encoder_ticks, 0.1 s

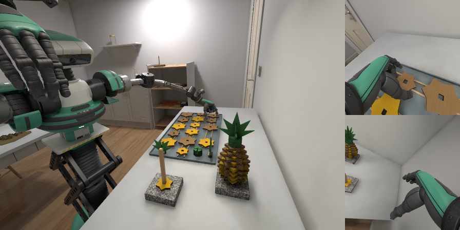R joints 120 48 -69 84 -101 99 -147, 548 -248 429, 0 0 -100, 100 0 0, 96, tips 15 -12 123, 21 106 124, 4 106 125, -13 107 122, -28 104 102. L joints 60 90 -69 79 67 -36 74, 511 648 54, 36 -20 -91, -48 -87 0, 52, tips 15 -1 125, 15 -92 125, 6 -44 74, -10 -40 66, -22 -39 59. Torso joints 252. Base. Camera 887 -351 468, -54 76 -35, 83 56 -7
3409,2589,1259,2998,901,3171,380,96,15,-12,123,21,106,124,4,106,125,-13,107,122,-28,104,102,2727,3071,1268,2953,2814,1635,2889,52,15,-1,125,15,-92,125,6,-44,74,-10,-40,66,-22,-39,59,252,0,0,2048

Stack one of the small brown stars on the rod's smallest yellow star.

3409,2589,1259,2998,902,3171,380,96,15,-12,123,21,106,124,4,106,125,-13,107,122,-28,104,102,2722,3067,1264,2953,2788,1637,2916,52,15,-1,125,15,-92,125,6,-44,74,-10,-40,66,-21,-39,59,252,0,0,2048
